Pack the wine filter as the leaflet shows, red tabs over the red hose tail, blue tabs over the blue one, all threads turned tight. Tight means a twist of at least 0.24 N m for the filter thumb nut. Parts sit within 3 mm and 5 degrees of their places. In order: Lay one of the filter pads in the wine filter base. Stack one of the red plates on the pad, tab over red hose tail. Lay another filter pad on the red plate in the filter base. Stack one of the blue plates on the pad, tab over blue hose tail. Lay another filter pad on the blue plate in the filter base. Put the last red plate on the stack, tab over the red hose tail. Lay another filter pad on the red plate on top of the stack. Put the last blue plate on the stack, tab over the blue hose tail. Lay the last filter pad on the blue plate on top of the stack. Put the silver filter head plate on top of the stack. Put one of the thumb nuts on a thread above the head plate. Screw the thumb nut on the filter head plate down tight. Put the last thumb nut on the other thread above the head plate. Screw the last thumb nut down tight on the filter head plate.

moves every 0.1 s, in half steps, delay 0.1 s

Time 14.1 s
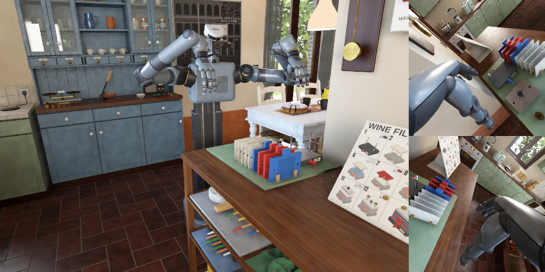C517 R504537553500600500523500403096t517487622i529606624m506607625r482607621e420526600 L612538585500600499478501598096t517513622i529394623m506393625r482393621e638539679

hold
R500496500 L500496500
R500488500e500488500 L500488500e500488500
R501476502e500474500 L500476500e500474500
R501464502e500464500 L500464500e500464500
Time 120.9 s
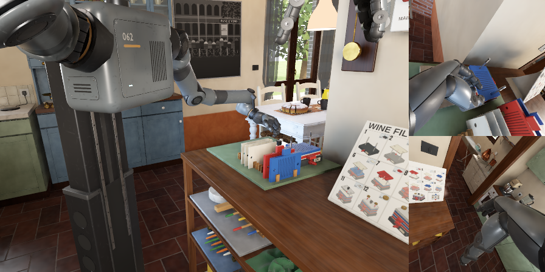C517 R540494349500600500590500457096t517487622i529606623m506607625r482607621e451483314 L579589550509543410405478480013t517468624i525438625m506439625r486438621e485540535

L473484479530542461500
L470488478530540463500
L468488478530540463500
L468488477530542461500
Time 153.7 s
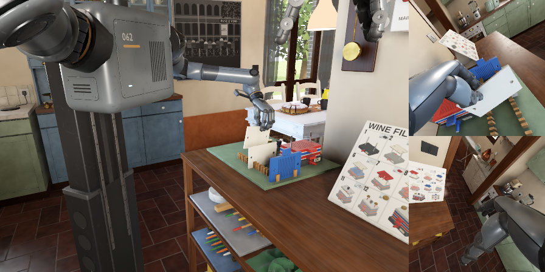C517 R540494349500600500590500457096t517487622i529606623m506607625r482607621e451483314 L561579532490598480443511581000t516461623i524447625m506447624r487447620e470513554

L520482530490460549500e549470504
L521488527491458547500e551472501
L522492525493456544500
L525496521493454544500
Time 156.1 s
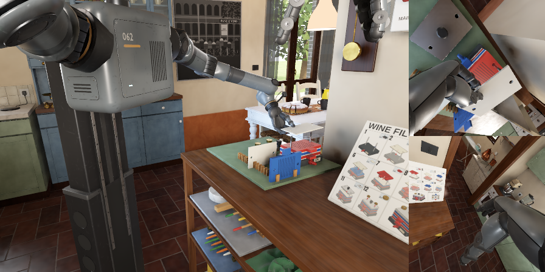C517 R540494349500600500590500457096t517487622i529606623m506607625r482607621e451483314 L598583538541513410495402483000t516461623i524447625m506447624r487447620e500512547

Lt507465481i498522489m500507497
hold
hold
L498510501501498502500
L496520501501496504500
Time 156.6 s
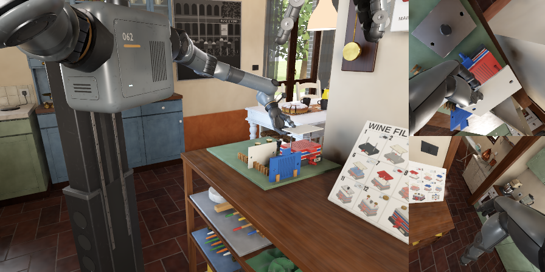C517 R540494349500600500590500457096t517487622i529606623m506607625r482607621e451483314 L598584538543514411499401484000t517461623i524446625m506446624r487447620e500511547

L496522501
L498518501501500502500
L500516500499500503500
L500514500
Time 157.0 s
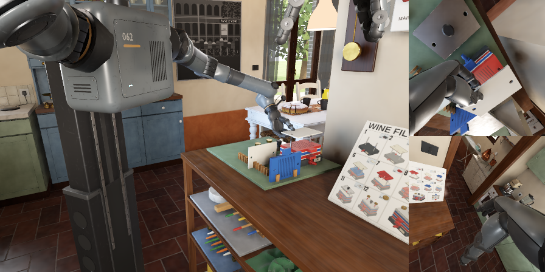C517 R540494349500600500590500457096t517487622i529606623m506607625r482607621e451483314 L598588538544515412501401483000t517461623i524446625m506446624r487447620e501514546

L500508500
hold
hold
hold
L500500500
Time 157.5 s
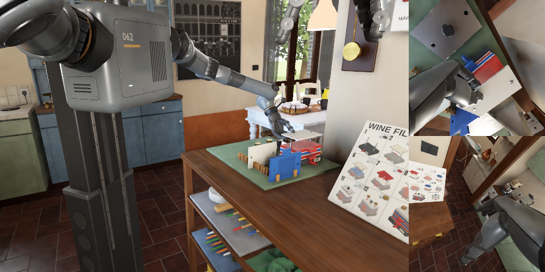C517 R540494349500600500590500457096t517487622i529606623m506607625r482607621e451483314 L598590538544515412502401484000t517461623i524446625m506446624r487447620e502515545

L500504500504500501500
L500508500512500505500
L499510498520500511500
L501514497528500514500e509462508
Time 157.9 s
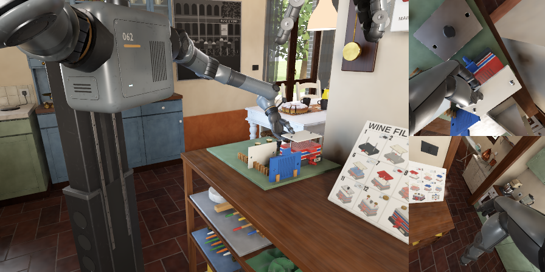C517 R540494349500600500590500457096t517487622i529606623m506607625r482607621e451483314 L598591539544522413504403478000t517461623i524446625m506446624r487447620e501514546

L501512497527500513500
L501506497522498510500
L499504498515498508500
hold
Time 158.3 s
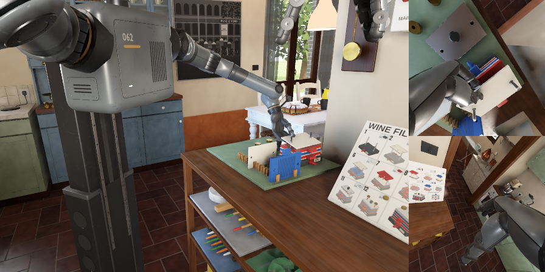C517 R540494349500600500590500457096t517487622i529606623m506607625r482607621e451483314 L598594538542540419513409461000t517461623i524446625m506446624r487447620e503507547

hold
hold
L500498500t503481493i499512496m500504499r500502499
L501494502t500499500i500501500m500501500r500501500
L497494505t500501500i500499500m500499500r500499500
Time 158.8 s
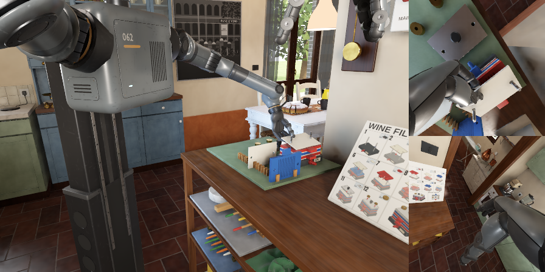C517 R540494349500600500590500457096t517487622i529606623m506607625r482607621e451483314 L598594538541542419513409460000t517461623i524446625m506446624r487447620e504506547

L495494510t500499499i500501499m500500499r500499500
L490496516t500499499i500500499m500499499
L488496523t500499499i500500499m500499499r500498500
L487494527t500505499i501492499m500492500r499493500
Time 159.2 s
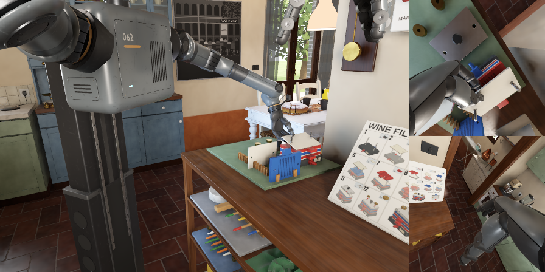C517 R541494349500600500590500457096t517487622i529606623m506607625r482607621e451483314 L597593540541542419514409460002t517464624i524445625m506445624r487446620e503505548

L487492525500502500500t500503500i501494500m500495501r500495500
L491490518500512494500t500507500i501491500m500492501r499492501
L494486508500522487500t500504501i500496501m500496501
L492480500499536484500i500498500
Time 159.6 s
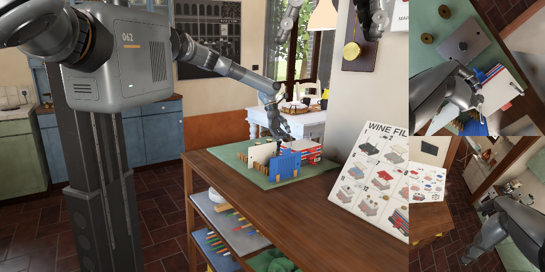C517 R540494349500600500590500457096t517487622i529606623m506607625r482607621e451483314 L595592545539541418510409459012t517467623i525438625m506439624r486440620e502505549

L488474495497548478500
L486472488496554474500
L486472481494556475500
L485474473492556473500
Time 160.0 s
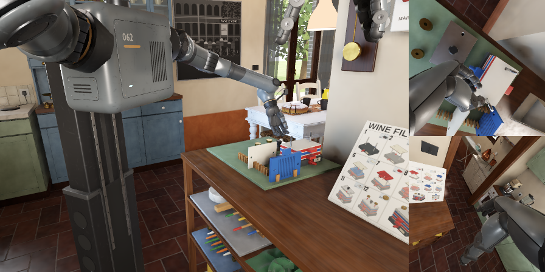C517 R540494349500600500590500457096t517487622i529606623m506607625r482607621e451483314 L592586544517536408483409462017t516470624i525436625m506436624r486436621e502508548

L486476467491556471500
L484476461491556471500
L485476459491554469500e517508488
L484480455490552468500
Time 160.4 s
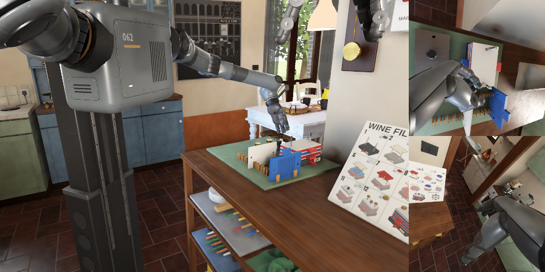C517 R540494349500600500590500457096t517487622i529606623m506607625r482607621e451483314 L587581537484530406452414481017t517470624i525436625m506436624r486436621e504512545

L485480452489550466500
L486482448491550463500
L485484446492548461500
L487486443494546460500
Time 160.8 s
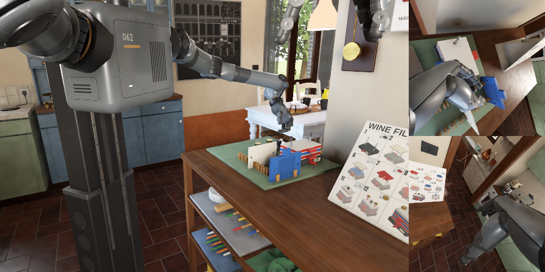C517 R540494349500600500590500457096t517487622i529606623m506607625r482607621e451483314 L583577527457531415430429510017t517470624i525436625m506436624r486436621e506514543

L487488443496546459500
L487490443497544457500
L488490441499544456500
L490494440501544456500
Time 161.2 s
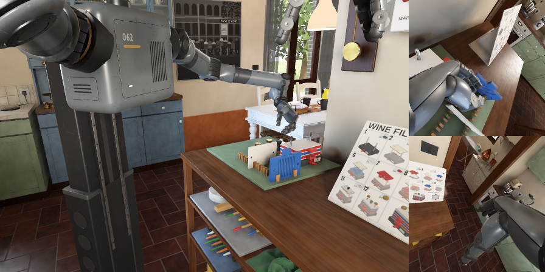C517 R540494349500600500590500457096t517487622i529606623m506607625r482607621e451483314 L580575515442545432420454538017t517470624i525436625m506436624r486436621e504516544

L492496440503542455500e494502502
L490500440505540456500e493500504
L490504442507540456500e492502502
L491508444509540455500e492506502
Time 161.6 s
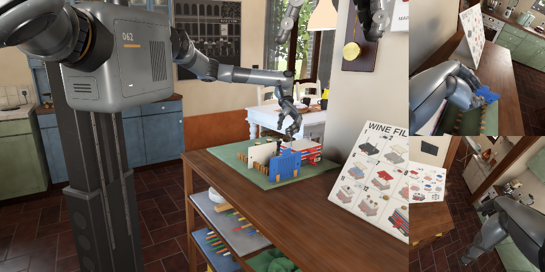C517 R540494349500600500590500457096t517487622i529606623m506607625r482607621e451483314 L577574503442566452425480563017t517470624i525436625m506436624r486436621e502517544

L492512446511540455500e494504502
L492518448512540457500
L494524454512538459500
L496528468511530467500
